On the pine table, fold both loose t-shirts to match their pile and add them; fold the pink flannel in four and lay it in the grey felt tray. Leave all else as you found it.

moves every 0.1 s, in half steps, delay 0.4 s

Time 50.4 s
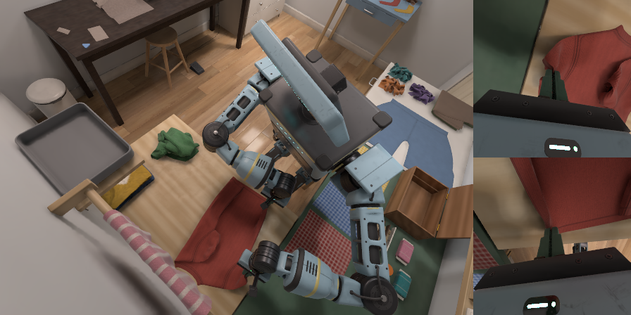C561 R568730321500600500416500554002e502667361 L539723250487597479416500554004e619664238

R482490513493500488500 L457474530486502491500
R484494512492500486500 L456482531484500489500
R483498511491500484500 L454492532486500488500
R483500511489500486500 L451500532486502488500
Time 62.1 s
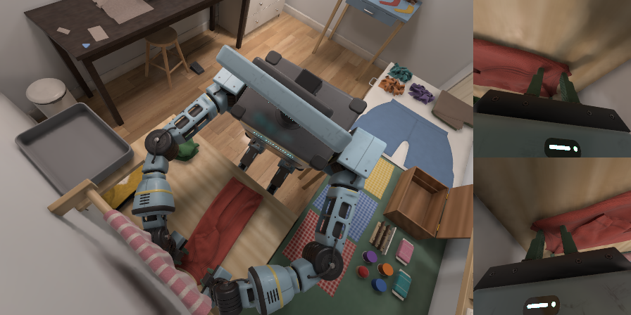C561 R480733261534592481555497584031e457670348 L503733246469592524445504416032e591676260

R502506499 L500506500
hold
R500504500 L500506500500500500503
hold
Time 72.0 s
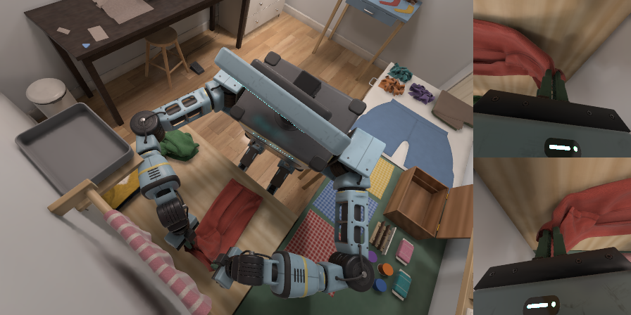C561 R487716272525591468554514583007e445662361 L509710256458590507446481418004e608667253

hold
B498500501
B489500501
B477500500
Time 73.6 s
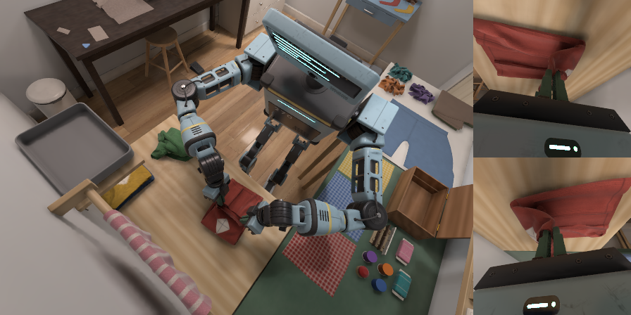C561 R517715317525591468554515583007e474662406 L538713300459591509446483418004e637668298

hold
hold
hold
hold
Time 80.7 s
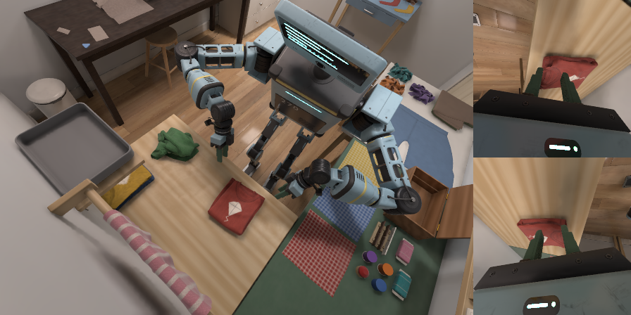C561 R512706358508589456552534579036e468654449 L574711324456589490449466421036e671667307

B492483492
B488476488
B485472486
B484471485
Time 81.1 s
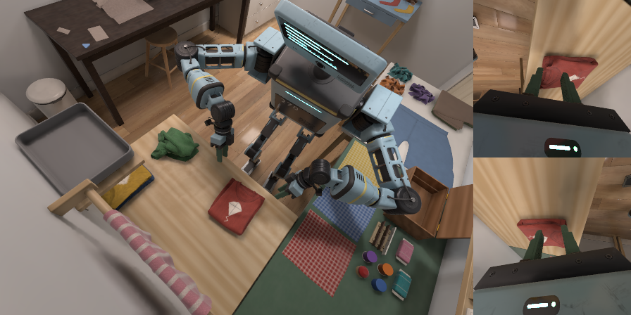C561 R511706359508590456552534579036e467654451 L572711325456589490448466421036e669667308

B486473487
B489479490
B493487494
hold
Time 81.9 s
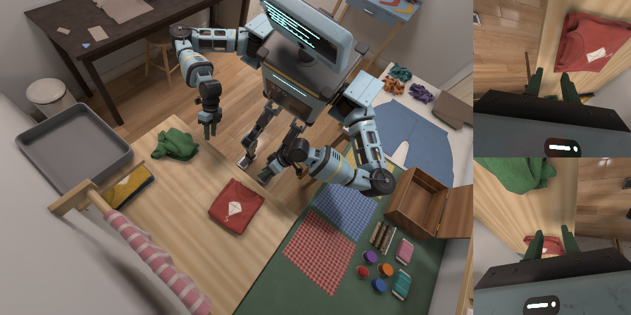C561 R497706385505589455557534575036e459655477 L556711346456589492443466425036e652667323

hold
hold
L492502489502498496509
L481502479503498490518
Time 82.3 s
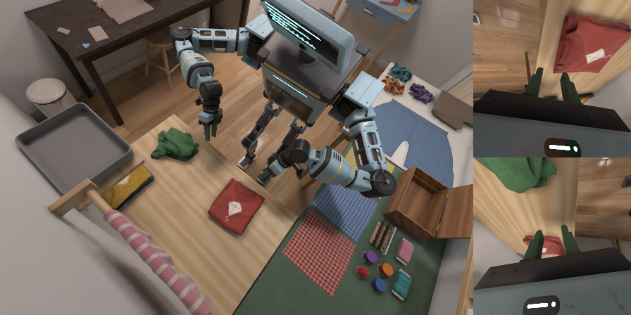C561 R498706384505589455556534575036e459655477 L557711345456589493444466425036e653667323

L473504471502496486500
L468504464503496485512
L464506457504494482500
L462506453503494480509
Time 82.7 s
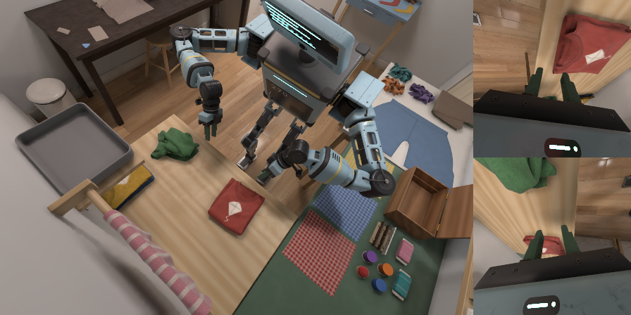C561 R498706384505589456556534575036e459654477 L555711343459591493443469424051e650666322

L459508453503494480500
L459508453504494482509
L460508455504494482500
L463508458504494482509
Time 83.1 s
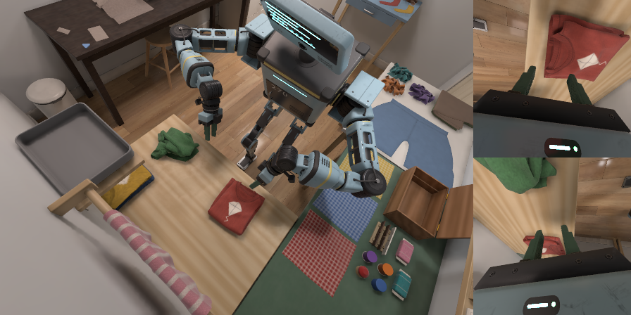C561 R498706384505589456556534575036e459654477 L548712334472596494443478421072e638665322

L467512463502496483500
L473514468502496486500
L477518473502498489500
L479526476503498490500
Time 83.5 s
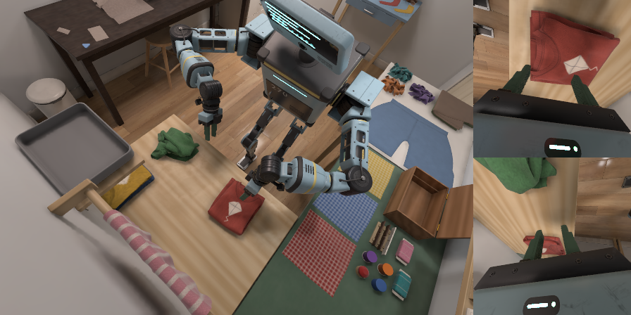C561 R498706384505589456556534575036e459654477 L539714324485599497444489418090e624663324

L481534479503500490500
L483540481501500492500
L486540485501500494500
L490534490500500497500
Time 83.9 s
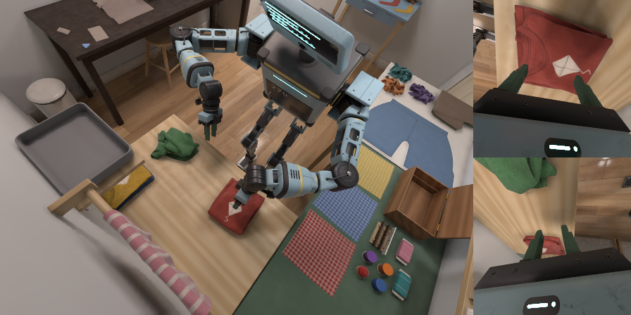C561 R498706384505589456556534575036e459654477 L534718317495600499445496417090e613664327

L496528495
L499522498
L500520500
L500518500
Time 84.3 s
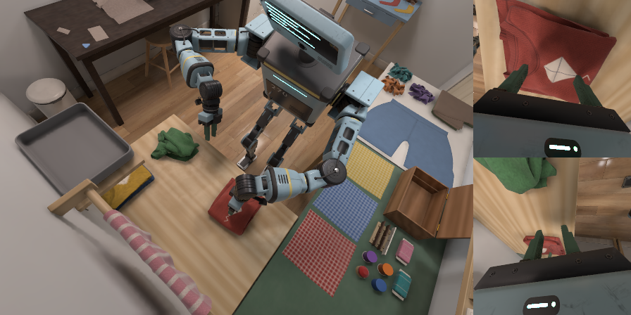C561 R498706384505589456556534575036e459654477 L531726314500600500445500417090e606666331

L500518500
L500516500
L500514500
L500510500
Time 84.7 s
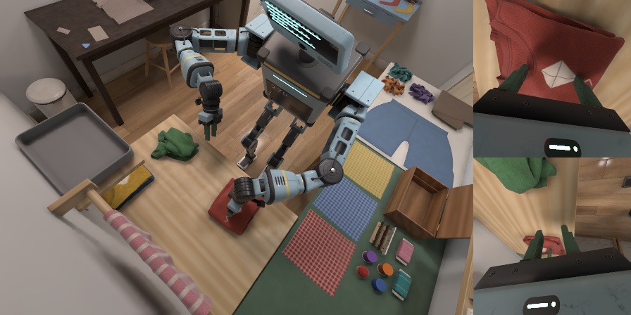C561 R498706384505589456556534575036e459654477 L531731314500600500445500417090e605668331

L500510500
L500508500
L500506500
hold
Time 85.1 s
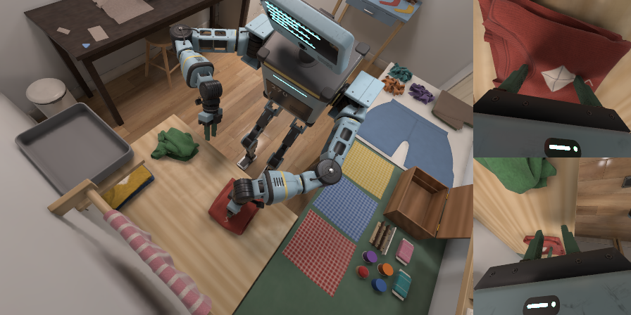C561 R498706384505589455556534575036e459654477 L531734314500600500445500417090e605670332

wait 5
L498504501502492499500
L496504505502484499500
L495504506502478499500
L493504508500472500500
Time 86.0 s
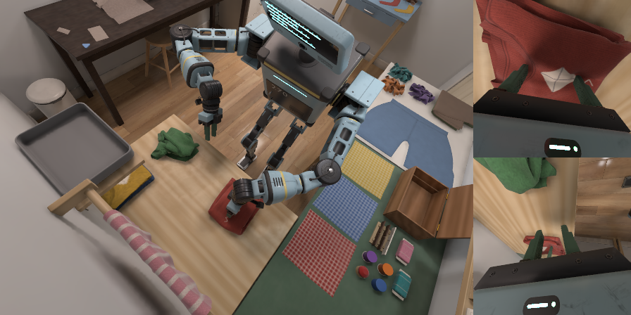C561 R498706384505589455556534575036e459655477 L531734314499600500445499417090e605670332

L492504509500468500500
L493504510502466499500
L491504512502464499500
L491504512502462499500
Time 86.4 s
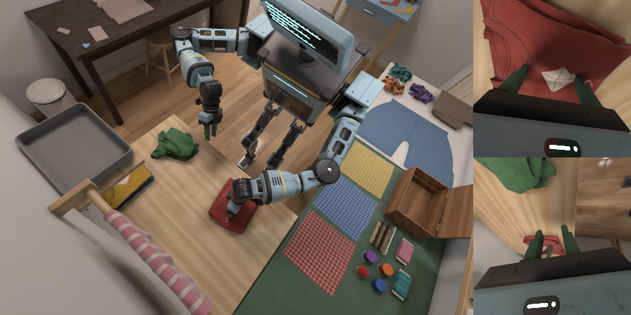C561 R498706384505589455557534575036e459655477 L529734315500600500458499409090e604670332

L491504512502460499500
L491504512502460499500
L490504510502462499500
L490504510500466500500
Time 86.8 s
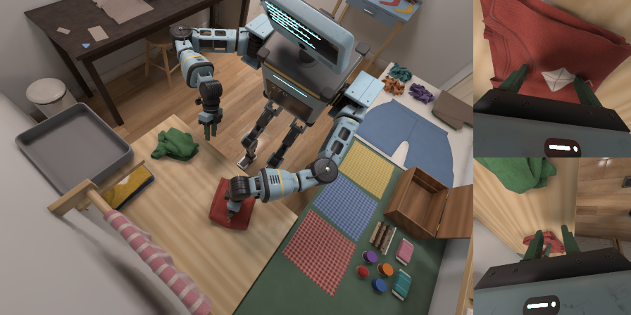C561 R498706384505589455556534575036e459655477 L527734317500600500483500401090e602671334

L491504512500468500500
L493504510502472499500
L493504508503476500500
L495504506501482502500
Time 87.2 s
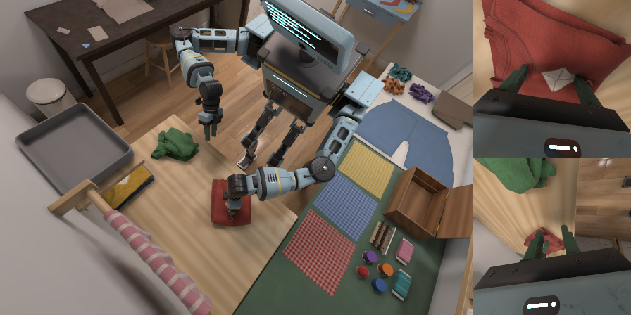C561 R498706384505589455556534575036e459654477 L525734319500600499510499401090e600671335

L498504504500490500500
hold
hold
hold
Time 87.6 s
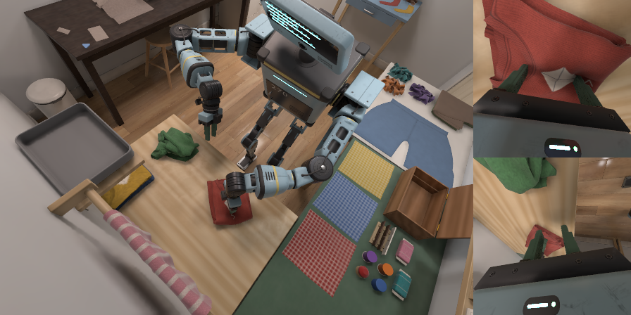C561 R498706384505589455556534575036e459654477 L524734320500600500527500404090e599672336

L498502504503492500500
L496502505503484500500
L495504506502478499500
L493504508500476500500
L493504510500472500500
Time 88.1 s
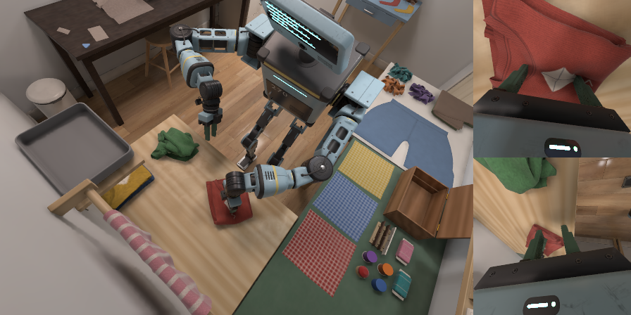C561 R498706384505589455556534575036e459655477 L524734320500600499529499404090e598671336

L493504510500470500500
L491502512502468499500
L490502513503466500500
L490504513501462502500
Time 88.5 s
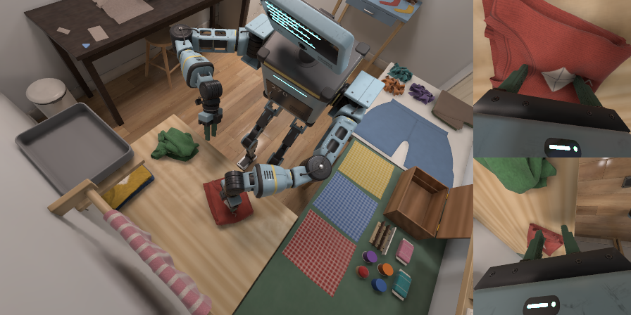C561 R498706384505589455556534575036e459654477 L522734321500600499544500410090e597672337

L490504510500462500500
L490504513502462499500
L490502513502460499500
L490502513500460500500
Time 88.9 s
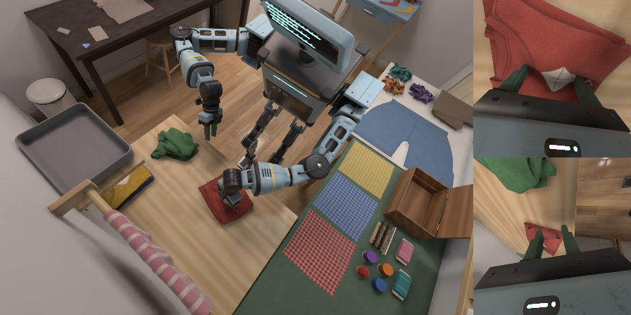C561 R498706384505589455557534575036e459655477 L521734323500600500564500423090e595672338

L488504511500462500500
L488504511501462502500
L490502513501460502500
L490504513500460500500
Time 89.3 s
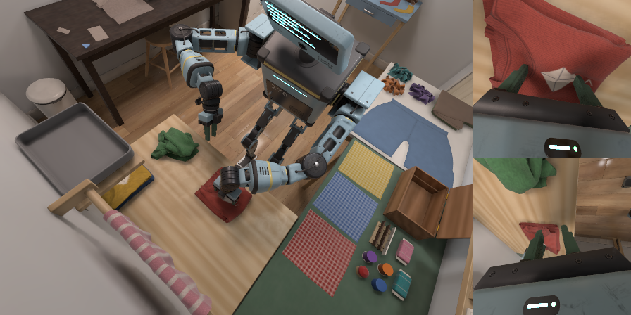C561 R498706384505589456557534575036e459655477 L518734326500600500583499444090e593673340

L488504514500462500500
L488504514500462500500
L491504514502462499500
L491504514502462499500
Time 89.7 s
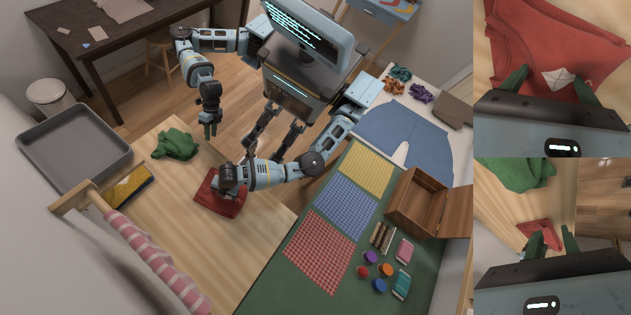C561 R498706384505589456556534575036e459654477 L516734328500600500595500470090e591673342

L491504514501462502500
L491502514501464502500
L494502515500462500500
L493504518500462500500
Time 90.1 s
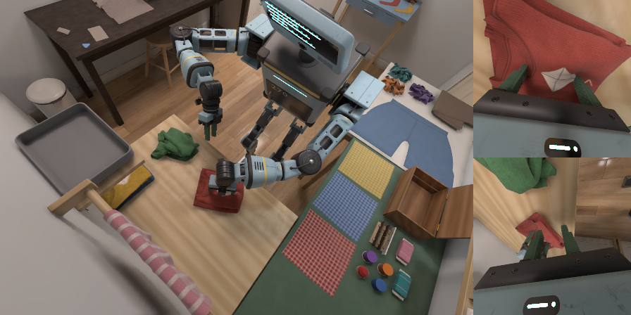C561 R498706384505589455556534575036e459654477 L514734331501600500600499497090e589673344

L493504518500462500500
L495502516500462500500
L496502518500460500500
L496504521500460500500
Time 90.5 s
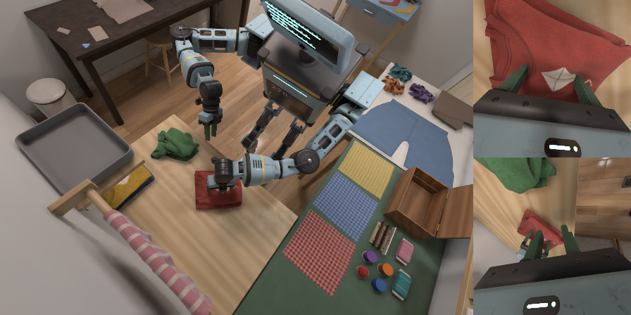C561 R498706384505589456556534575036e459655477 L512734334500600500597500524090e588674345

L497504522502462499500
L498502524502466499500
L500502523500468500500
L501502524500472500500
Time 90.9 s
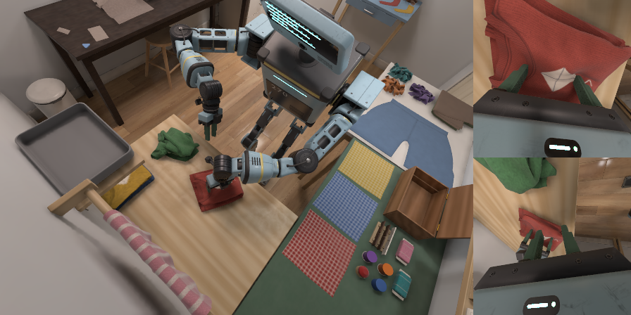C561 R498706384505589456556534575036e459655477 L511734337500600500586500550090e587675346

L503502523500476500500
L503504523500484500500
L504504522500490500500
L508502524
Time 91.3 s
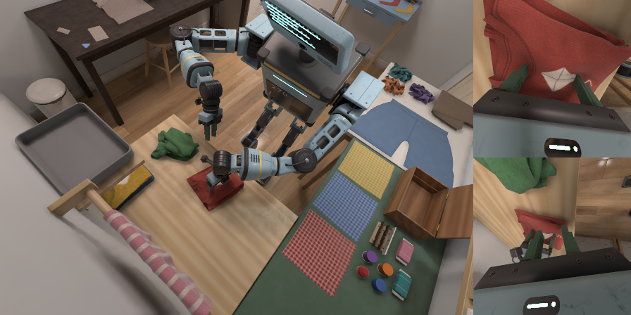C561 R498706384505589455556534575036e459655477 L511734342500600500571500570090e587677346

L511502527
L515502529
L516502531
L517502532
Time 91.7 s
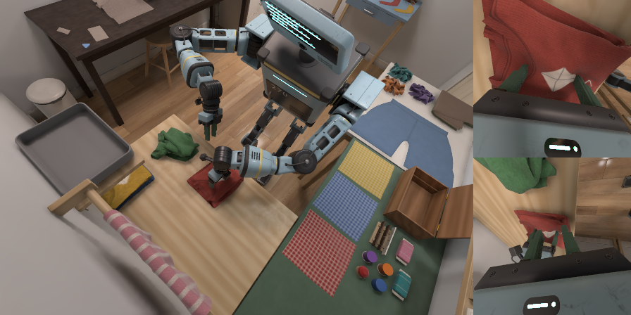C561 R498706384505589455556534575036e459655477 L511734346500600499564501577090e588678346

L517502532
L517504529
L518502527
L515502523
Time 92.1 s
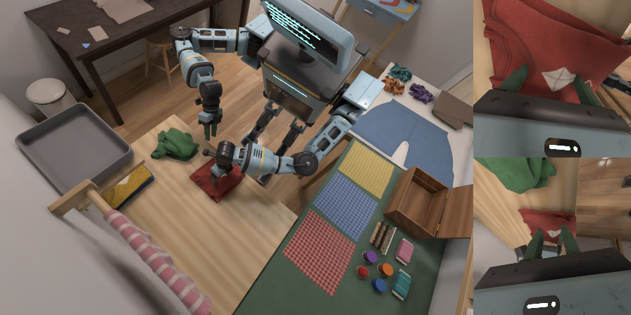C561 R498706384505589455556534575036e459655477 L514734353500600499564501577090e591680345

L511502517
L506502511
hold
hold
